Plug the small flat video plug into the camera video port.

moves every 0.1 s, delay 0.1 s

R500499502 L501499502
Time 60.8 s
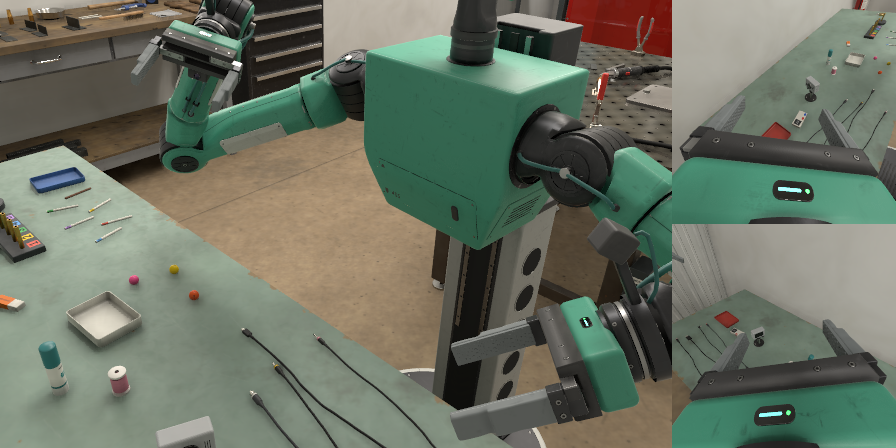C530 R444570453476533409405472515110e422628543 L528597337410542507520527594110e650624365

R500496502 L501496502
R501489502e500491499 L500489501e500488499
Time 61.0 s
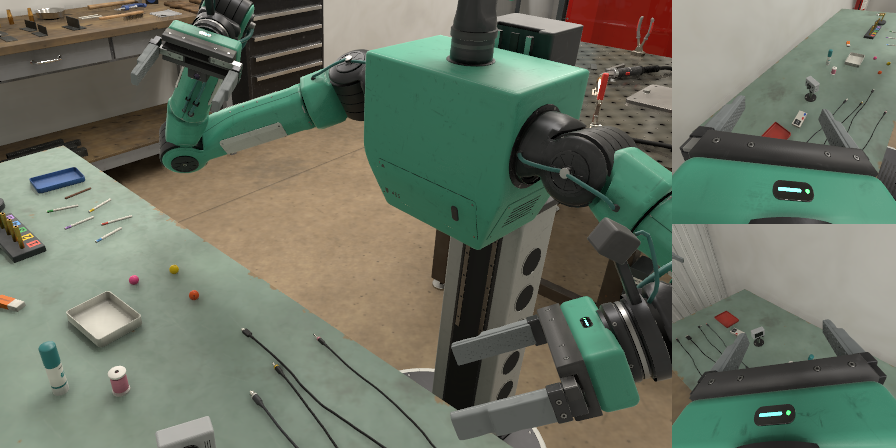C530 R444569453476533409405472515110e422628543 L528596337410542507520527594110e650623365

R501482501e501484500 L500481501e500480499
R501479502e501481501 L501478502e500478500
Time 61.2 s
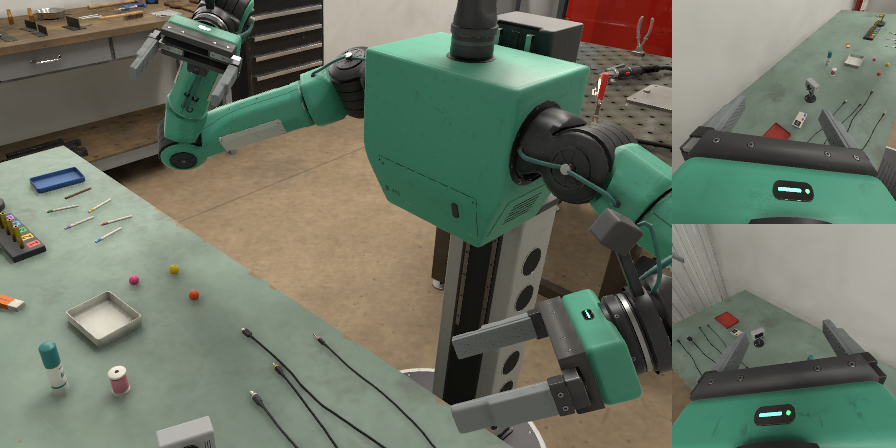C530 R444565453476533409405472515110e422624543 L528592337410542507520527594110e650619364

R500481502e501482501 L501481502e500480500
R500487502e501488501 L500487501e499486500
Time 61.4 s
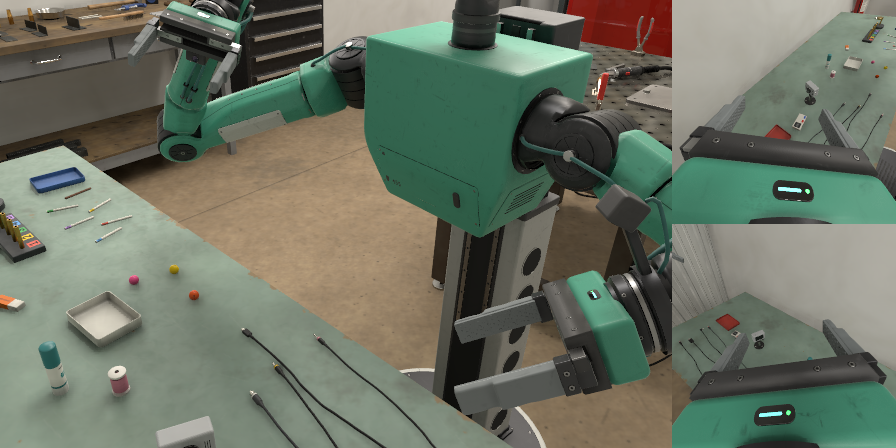C530 R444561453476533409405472515110e422619543 L528588337410542507520527594110e650615365

R500495501 L500494501
hold
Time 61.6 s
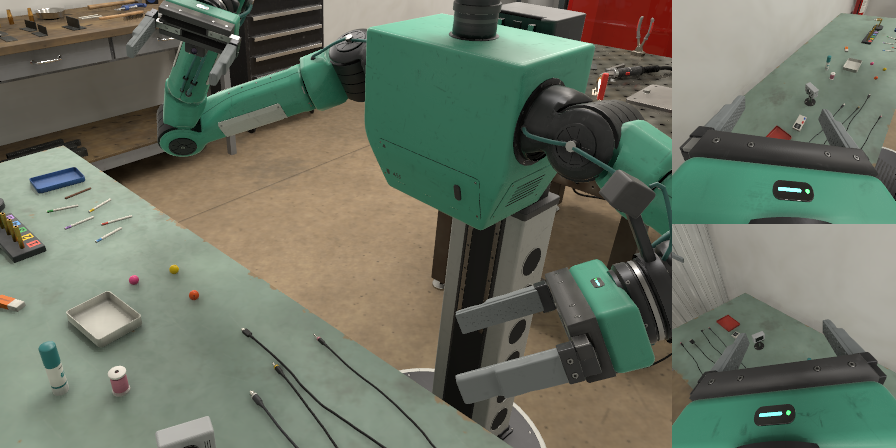C530 R444561453476533409405472515110e422618543 L528587337410542507520527594110e650614365

hold
hold
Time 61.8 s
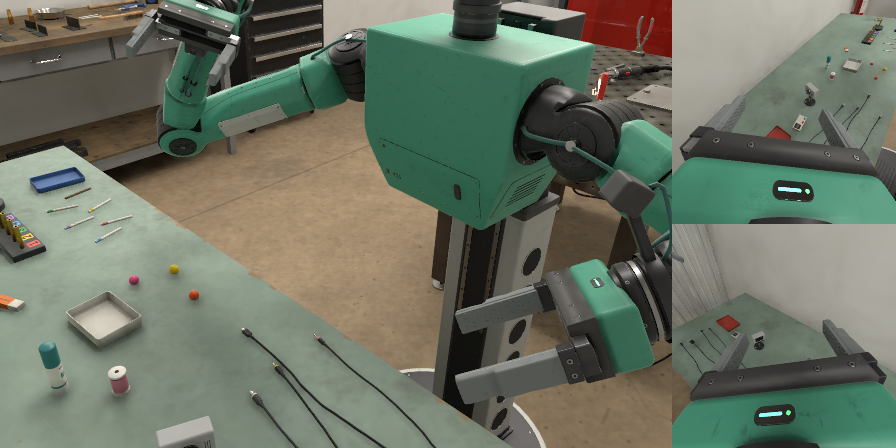C530 R444561453476533409405472515110e422618543 L528587337410542507520527594110e650614365

hold
L495505512500502499495
L489513523500503498485
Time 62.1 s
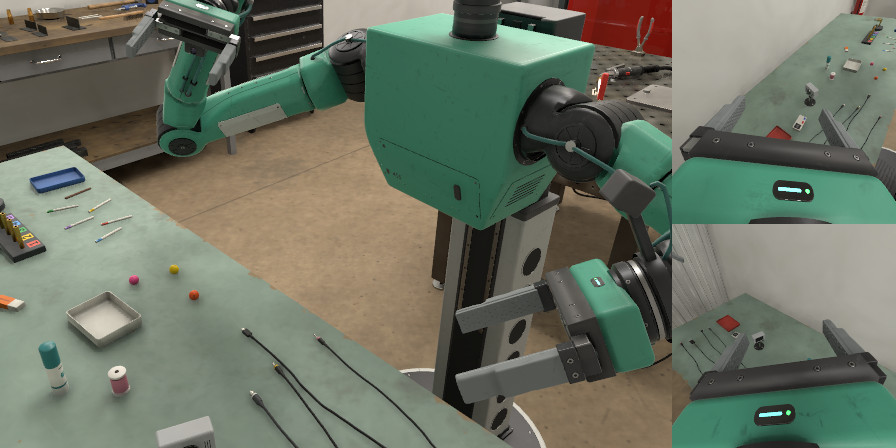C530 R444561453476533409405472515110e422618543 L528588338410542507520527594110e650613365

L484519534500505497500
L480523541501506496490
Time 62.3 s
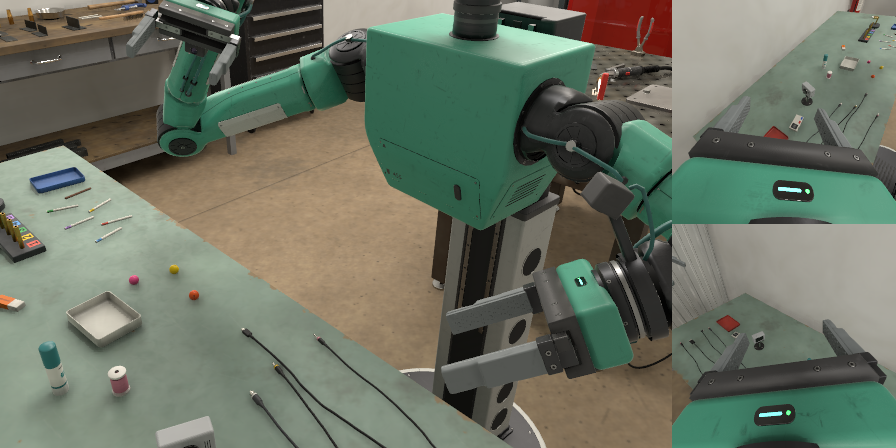C530 R444561453476533409405472515110e422618543 L523593346411545511525526593095e650613364

L479525543501506495500
L479526543501507495490
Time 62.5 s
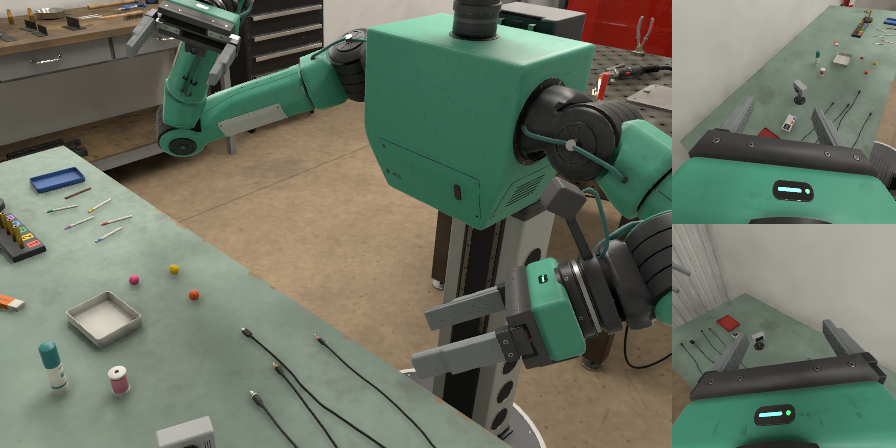C530 R444561453476533409405472515110e422618543 L520597352413547514528525593085e649611363

L479527544501507495500
L479527543501507495491
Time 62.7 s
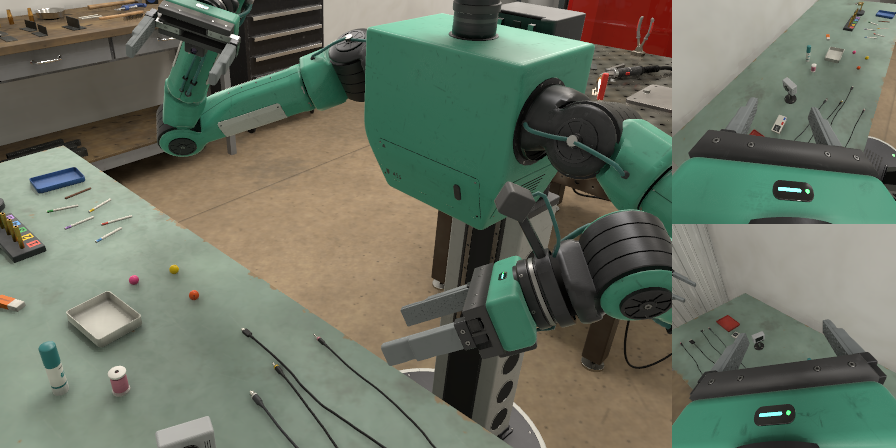C530 R444561453476533409405472515110e422618543 L513605364417551520536523591075e645611361

L479526543501507496500
L478526543501507496490
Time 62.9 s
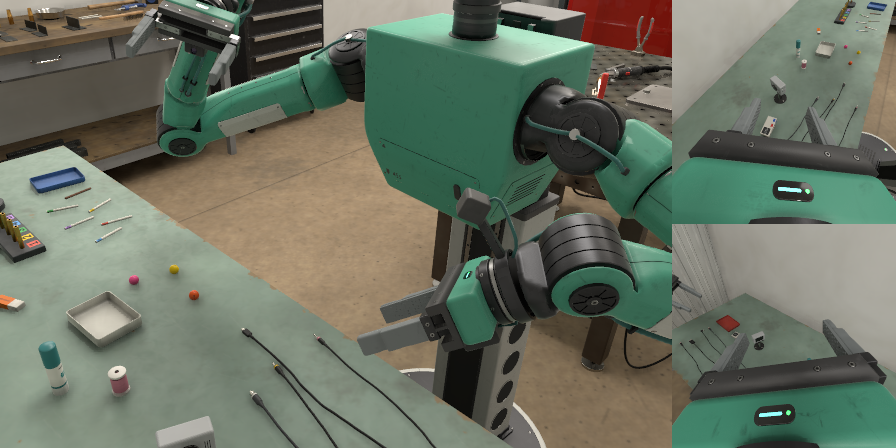C530 R444561453476533409405472515110e422618543 L510609371419554523540521589066e639617359

L479526543501506495500
L479527543501506495490
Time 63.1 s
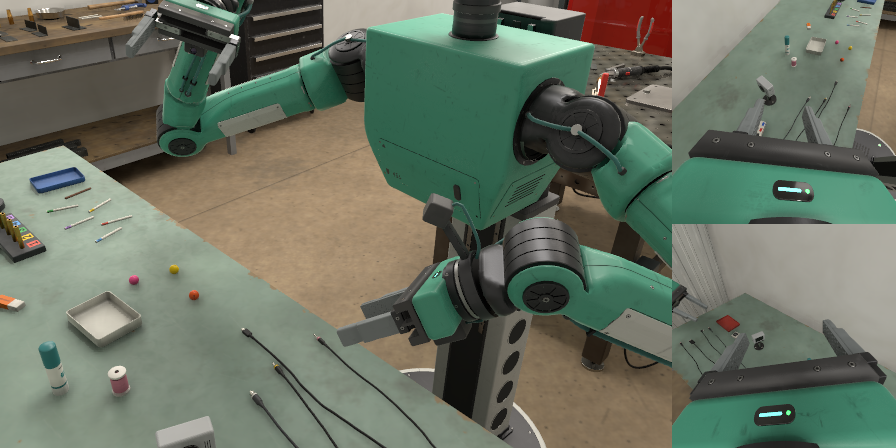C530 R444561453476533409405472515110e422618543 L503617382423557528546518587056e631623358

L479527542501507496500
L479526541501507496490
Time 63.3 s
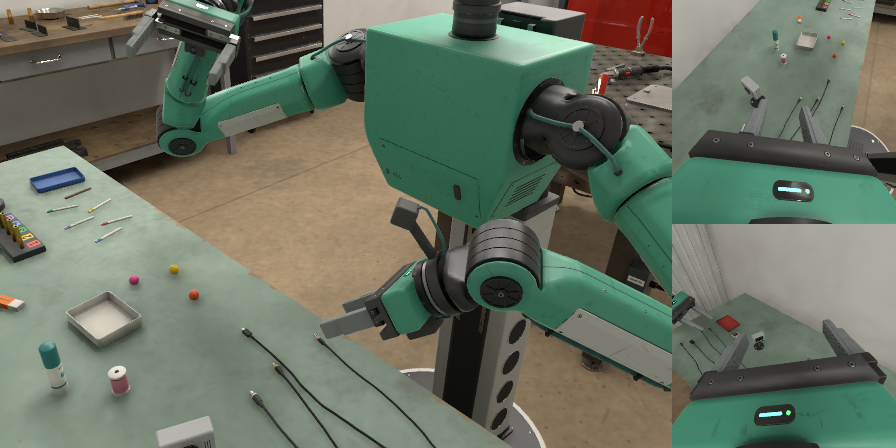C530 R444561453476533409405472515110e422618543 L498623392426559533551516585046e623629358

L479527541501506495500
L480527540500506495490
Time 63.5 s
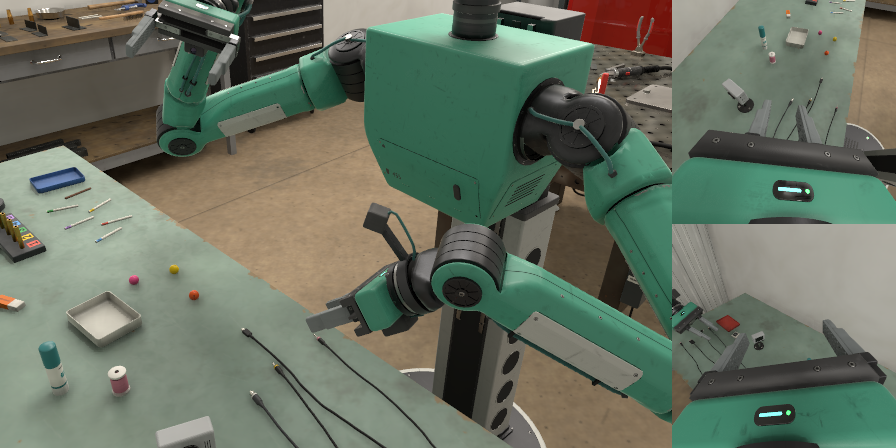C530 R444561453476533409405472515110e422618543 L495628398429561536554514583036e614635359

L480528540500506496500
L479529540501506496500
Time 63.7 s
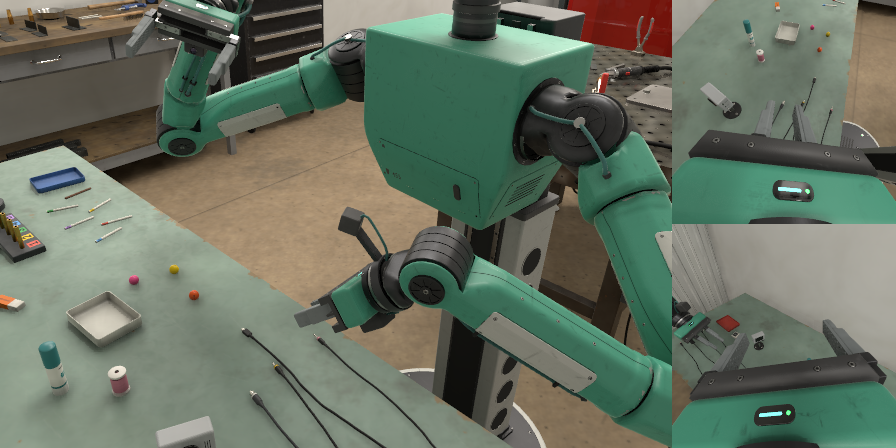C530 R444561453476533409405472515110e422618543 L490634407433564539559512580026e606640361

L480529540501506496500
L480529540501506496500
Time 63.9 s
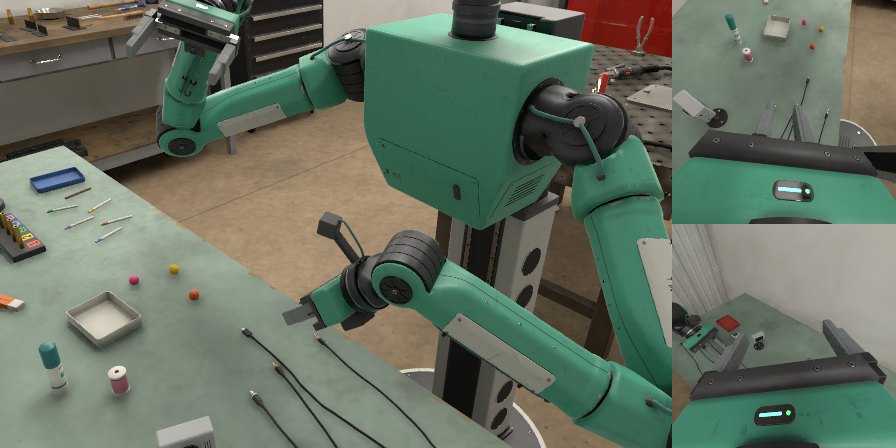C530 R444561453476533409405472515110e422618543 L485641416437565543563510577026e598645364

L480529539501505496500
L480531538501505496497
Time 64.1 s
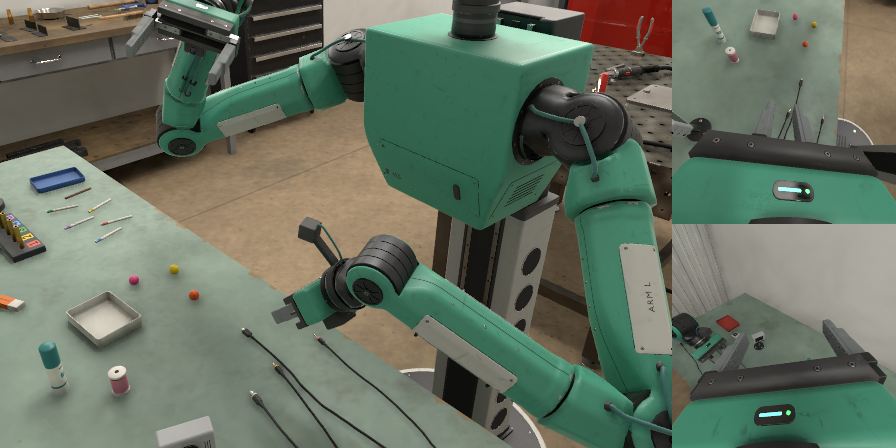C530 R444561453476533409405472515110e422618543 L479649427442567546567506574026e590650368

L480532537500505496497
L481532536500505497500
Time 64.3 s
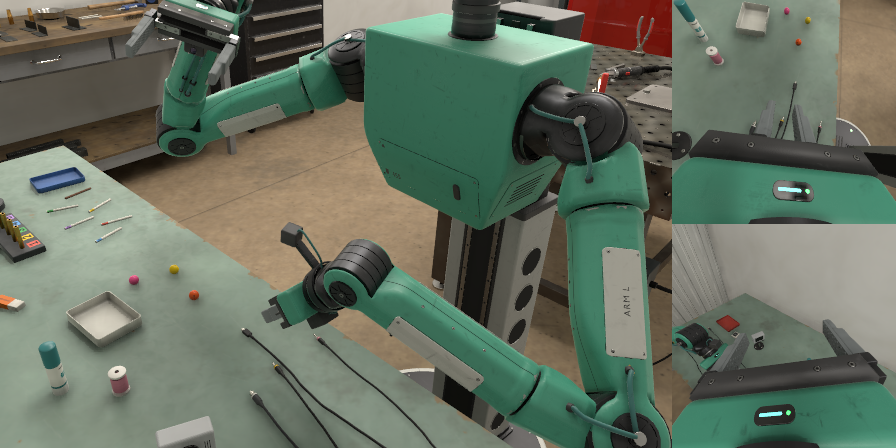C530 R444561453476533409405472515110e422618543 L474657435446569549570504571023e583654373

L481534534501504497500
L482535531501504497500
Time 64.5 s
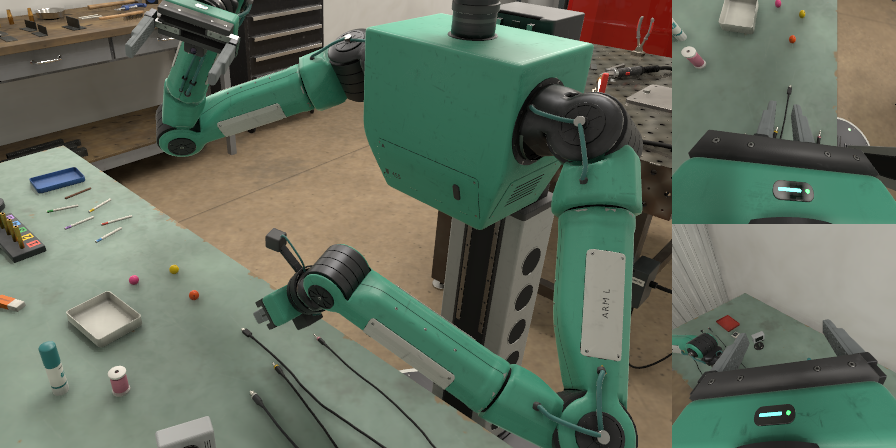C530 R444561453476533409405472515110e422618543 L470665443450570551573502569023e578657378

L486529524
L491522515500501499500
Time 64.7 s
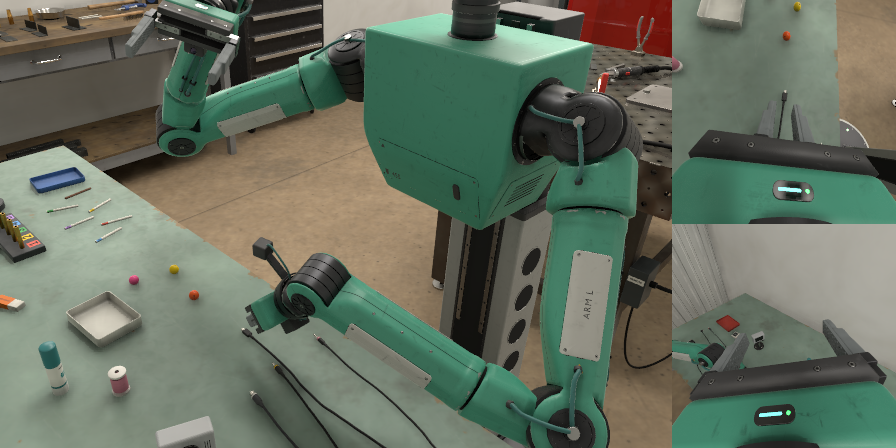C530 R443561454476533409405472515110e422618543 L466672449452571552574500567023e574660382

L496514508
L498508504
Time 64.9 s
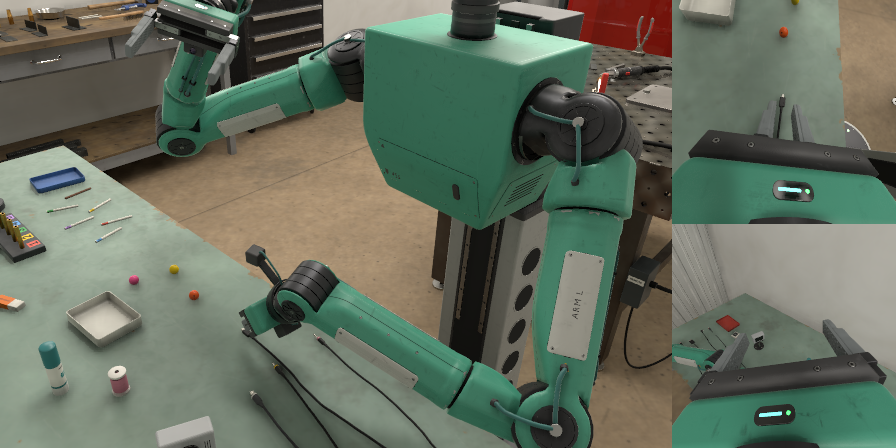C530 R444561454476533409405472515110e422618543 L465675451453571553575500567023e573661384

L500504502
hold
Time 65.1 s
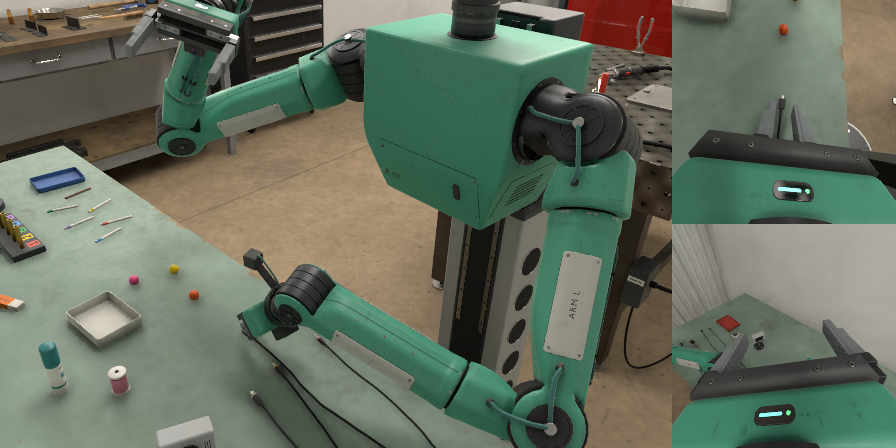C530 R444561454476533409405472515110e422618543 L464676451453571553575500567023e573661384

hold
hold
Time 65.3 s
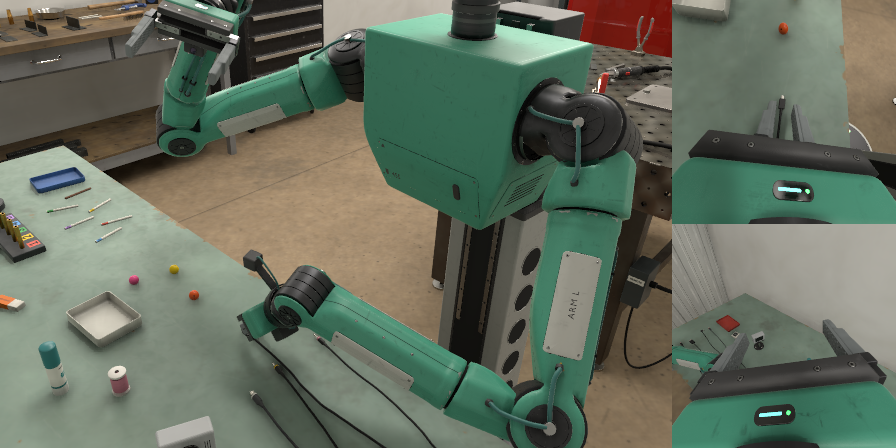C530 R444561454476533409405472515110e422618543 L465677451453571553574500567023e573661384

hold
hold
L502499500
L502498500
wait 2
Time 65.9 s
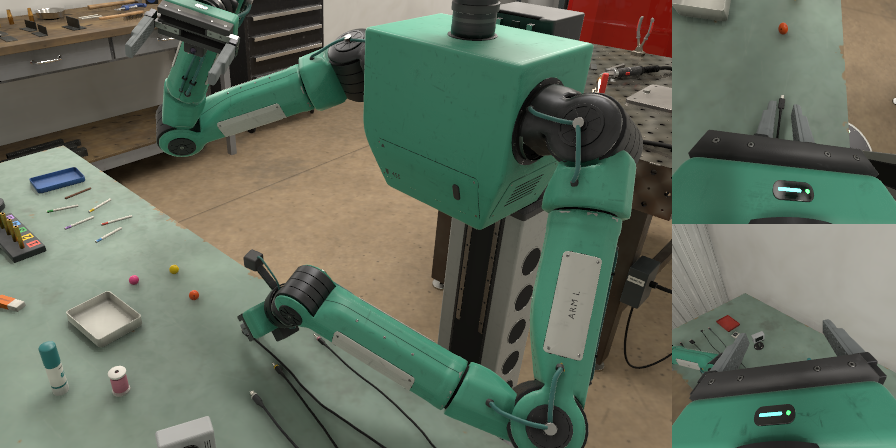C530 R444561454476533409405472515110e422618543 L465676451453571553574500567023e573661384

hold
L496507504
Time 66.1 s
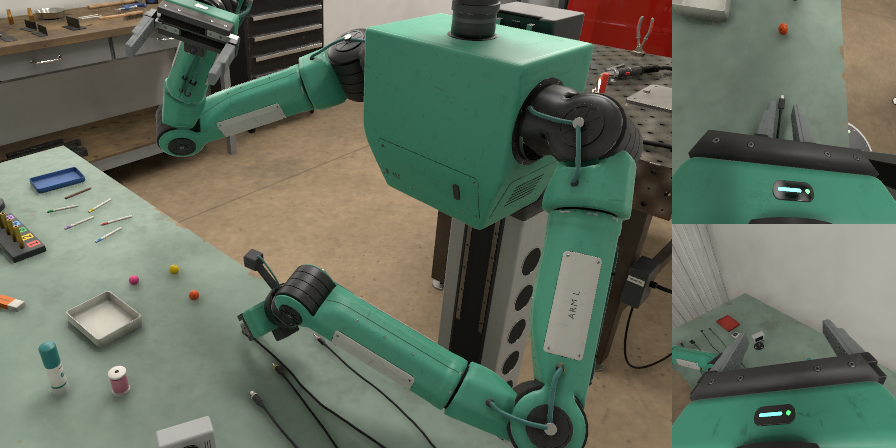C530 R444561453476533409405472515110e422618543 L464677451453571553574500567023e573661384

L491514508
L492514507
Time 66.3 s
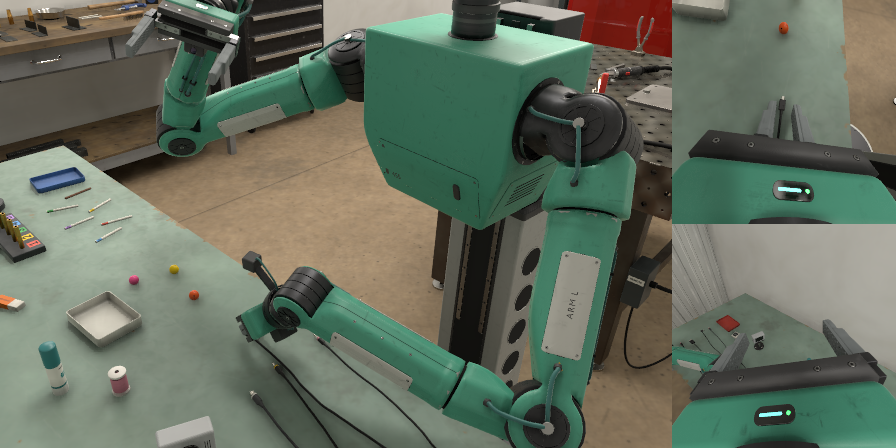C530 R444561453476533409405472515110e422618543 L462680453453571553575500567023e571662386

L497510503
L500507501
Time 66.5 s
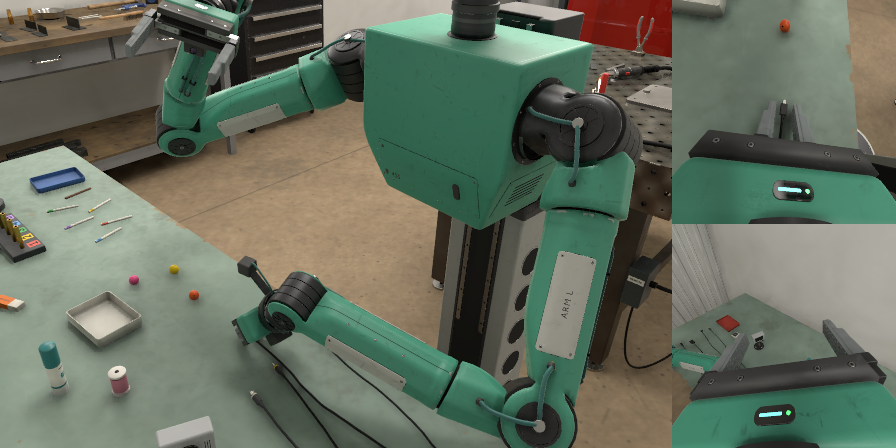C530 R443561454476533409405472515110e422618543 L461682453453571553575500567023e571663387

L501504500500499501500
hold
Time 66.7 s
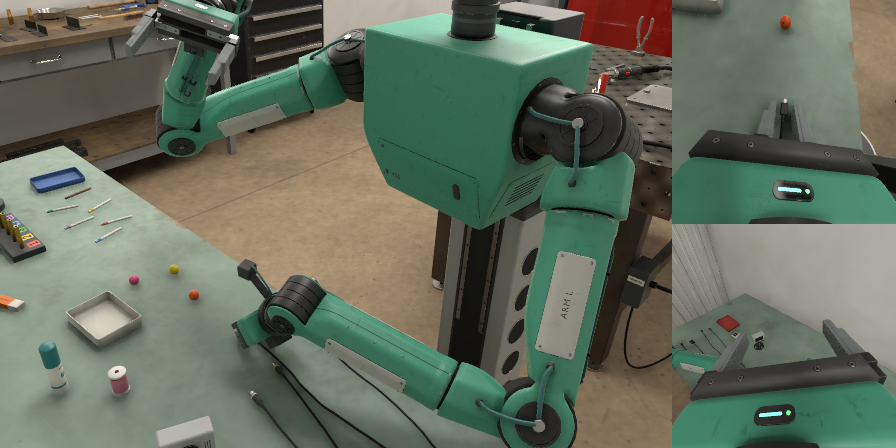C530 R444561454476533409405472515110e422618543 L461683454452570553574500567023e572663387

hold
hold
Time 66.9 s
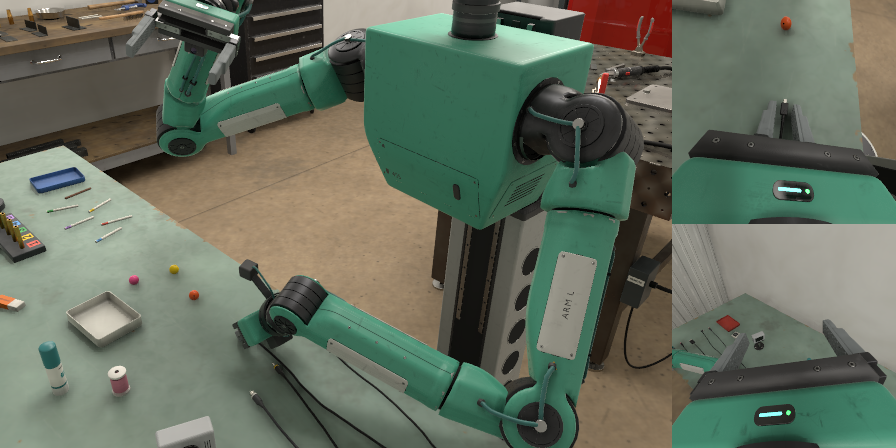C530 R444561454476533409405472515110e422618543 L461683454452570552574500567023e572664388

L501500501
L500500502500500499477
hold
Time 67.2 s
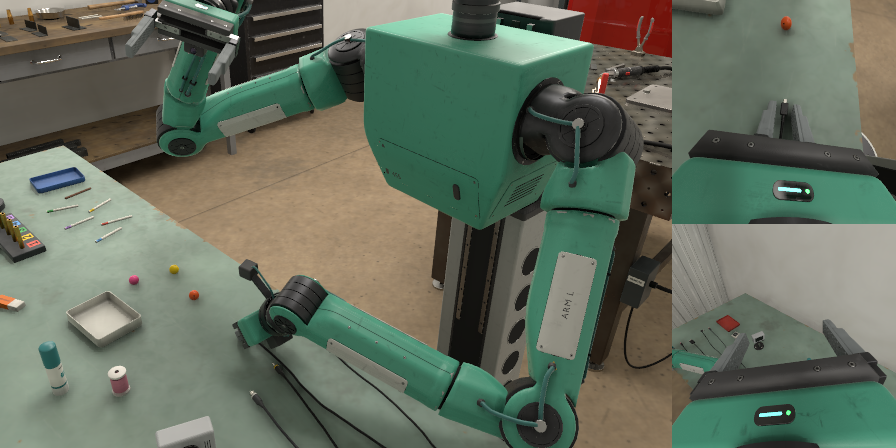C530 R444561453476533409405472515110e422618543 L461683454452571552574500567010e571663388

hold
hold
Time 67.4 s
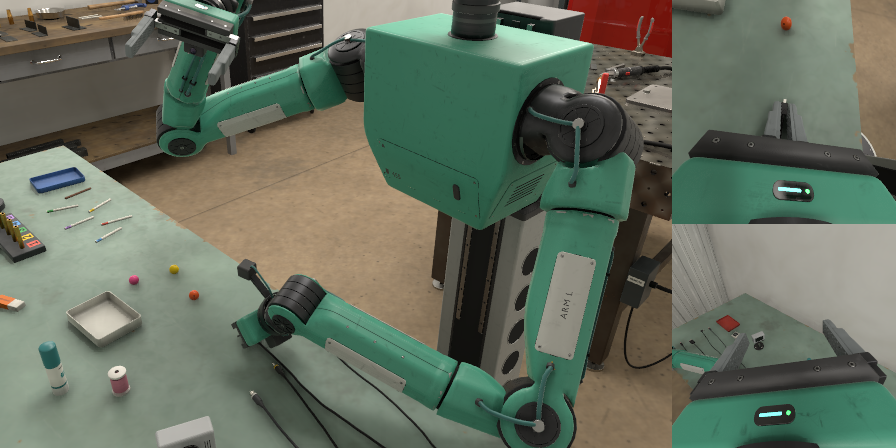C530 R444561453476533409405472515110e422618543 L461683454452571552574500567010e571663388

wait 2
L502491500499500501500
L502480499497499501500
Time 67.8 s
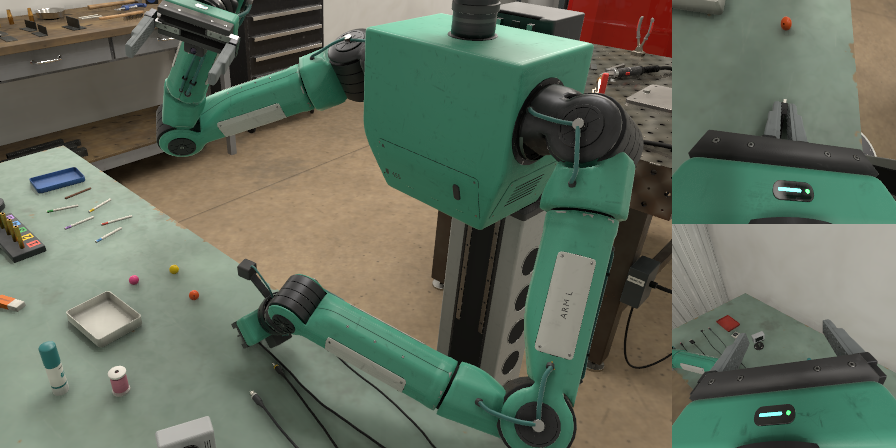C530 R444561453476533409405472515110e422618543 L461683454452571552574500567010e571663387

L502468494492496502500
L503462491488493503500e487491494
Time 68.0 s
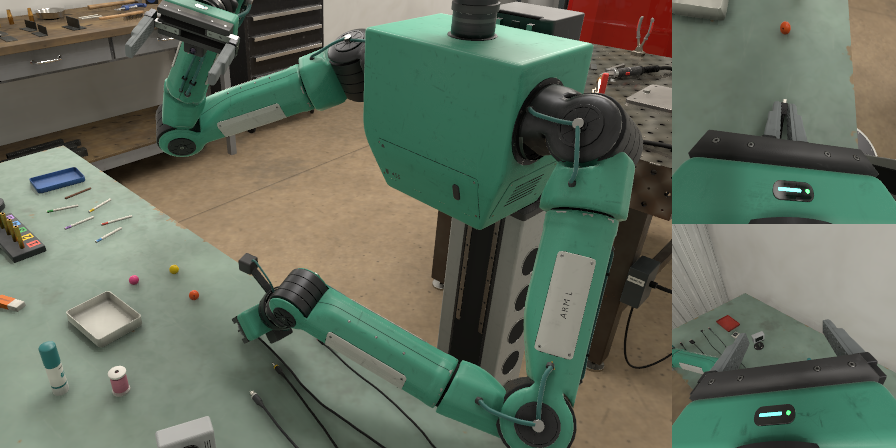C530 R443561454476533409405472515110e422618543 L461675453450573547572505569010e569661386

L503465489486492503500e486492496
L503470488485491503500e484491496
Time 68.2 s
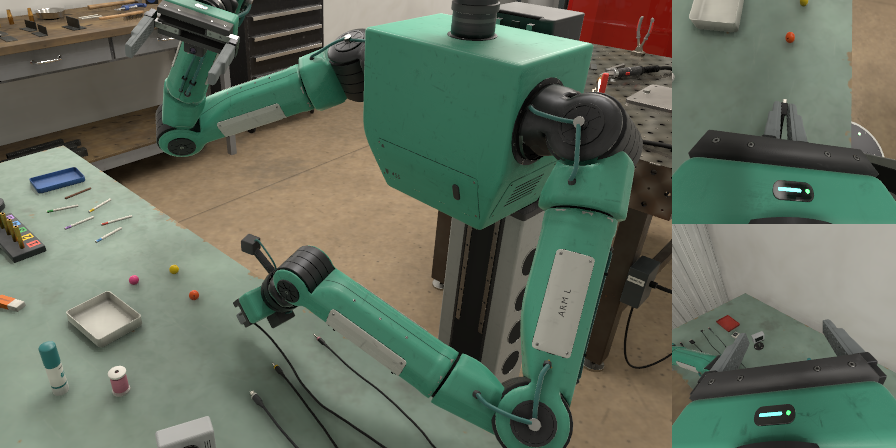C530 R444561454476533409405472515110e422618543 L462669451446575538568512572010e566660385

L504475486484491503500
L506479484484491504500
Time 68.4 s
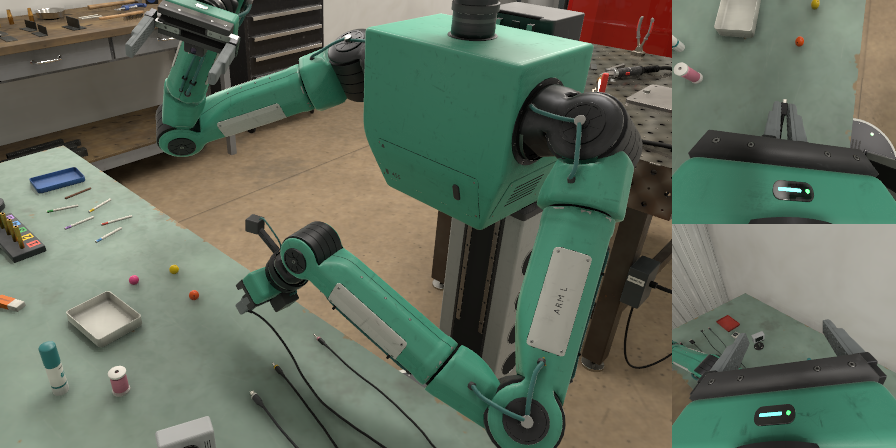C530 R444561454476533409405472515110e422618543 L462663448442577526563522574010e563658384

L507482479485491504500
L509485475485491503500
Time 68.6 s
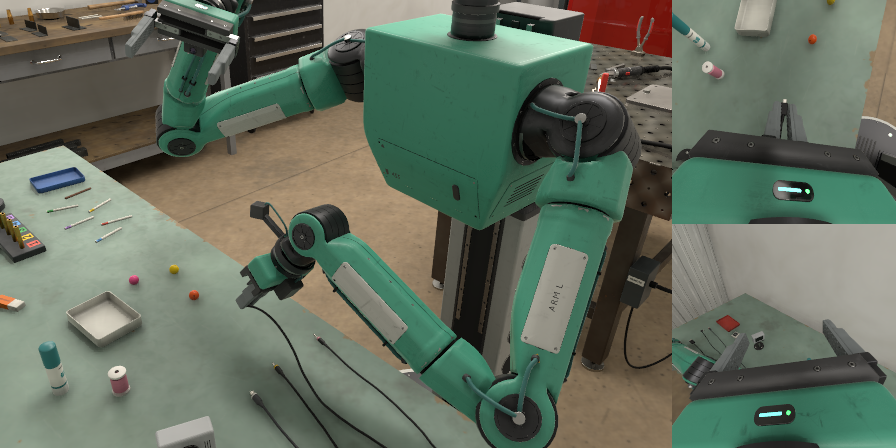C530 R443561454476533409405472515110e422618543 L464658443438578509555536575010e561656382

L510488471485491503500
L512491467484491504500
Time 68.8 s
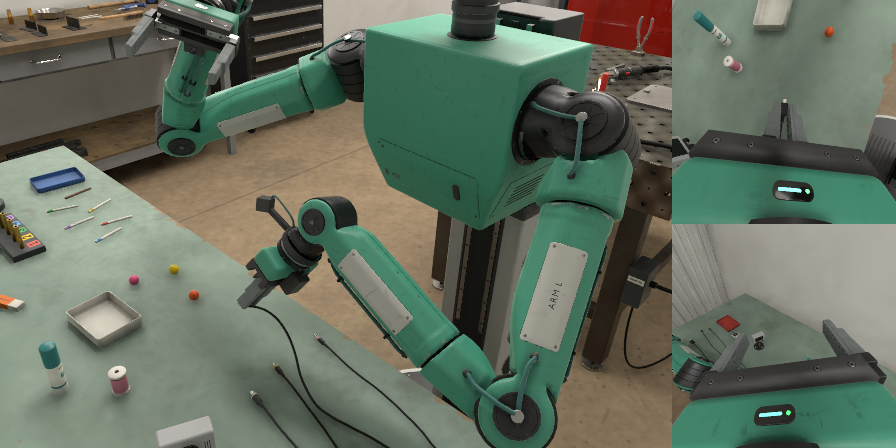C530 R444561454476533409405472515110e422618543 L466655436436577496549545574010e561653380

L513493465484491504500e507482479
L515496463485491503500e503460463
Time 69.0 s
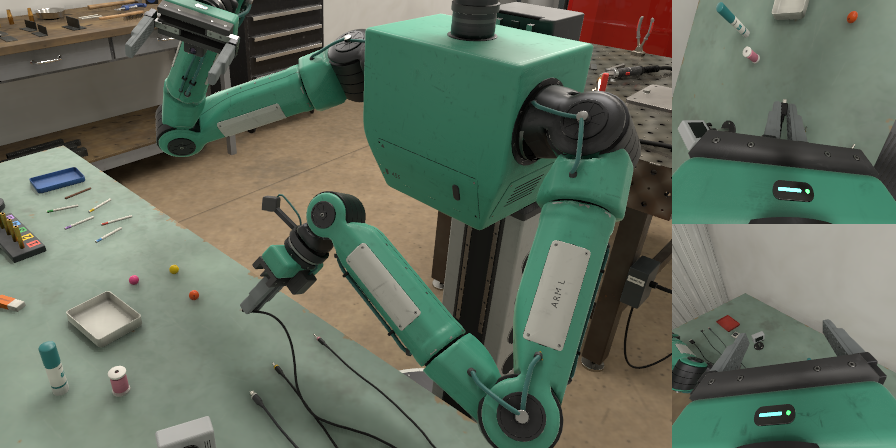C530 R443561454476533409405472515110e422618543 L468654431434574486544553572010e563650375

L515498462486491503500e498434450
L515500460486492502500e493417451
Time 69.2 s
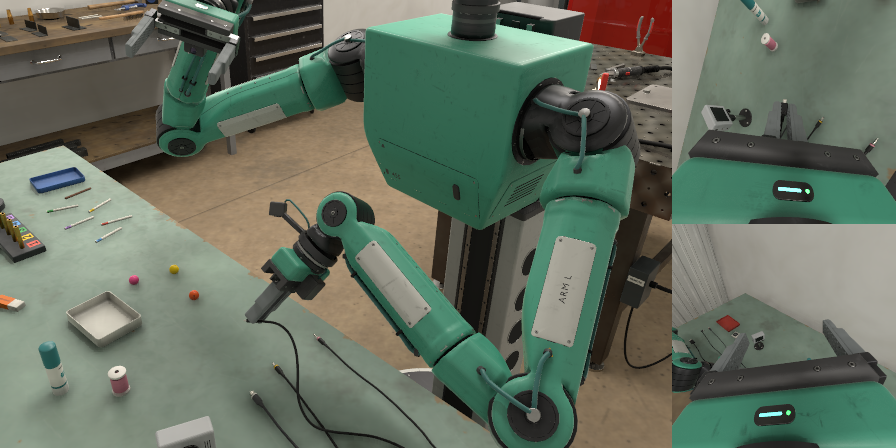C530 R444561454476533409405472515110e422618543 L471653423434570473538563568010e563636365

L515501460486492502500e487409462
L514502462487491502500e481411476
